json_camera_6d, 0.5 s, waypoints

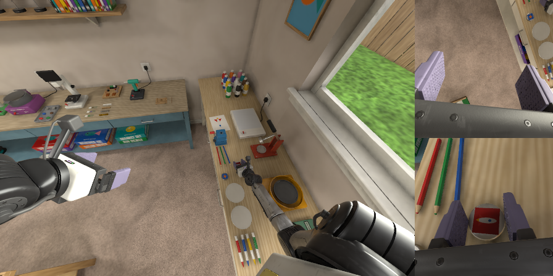R 214 174 948, -30 -40 87, 94 -27 19, 48. L -251 74 341, 15 5 99, 93 34 -16, 94. Base. Camera 913, 0 -57 -82
{"right": {"position": [0.214, 0.174, 0.948], "rotation": [-0.160, -0.873, -0.460, 0.942, -0.275, 0.193], "gripper": 0.048}, "left": {"position": [-0.251, 0.074, 0.341], "rotation": [0.347, -0.938, -0.010, 0.925, 0.344, -0.159], "gripper": 0.094}, "base": [0.000, 0.000, 0.000]}

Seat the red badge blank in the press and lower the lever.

{"right": {"position": [0.293, 0.127, 0.926], "rotation": [-0.076, -0.892, -0.446, 0.987, -0.132, 0.096], "gripper": 0.044}, "left": {"position": [-0.251, 0.074, 0.341], "rotation": [0.347, -0.938, -0.010, 0.925, 0.344, -0.159], "gripper": 0.094}, "base": [0.000, 0.000, 0.000]}
